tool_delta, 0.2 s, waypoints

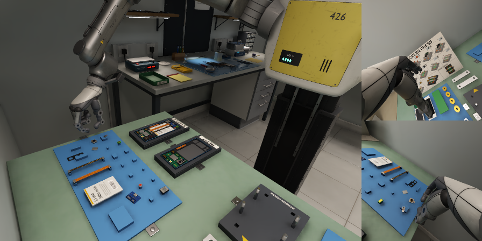R -276 394 583, 14 98 -13, -60 -2 -80, 7, tips 17 34 123, 18 68 124, 7 47 80, -11 43 72. L 253 117 106, 0 100 0, 75 0 66, 104, tips 9 10 133, 25 -112 135, 7 -113 135, -11 -113 131. Base. Camera 1229, 4 50 87, 100 -7 0

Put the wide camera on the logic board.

R500500500500500500499t500501500i500500500m500500500r500500500 L500500500500500500500 B500500500
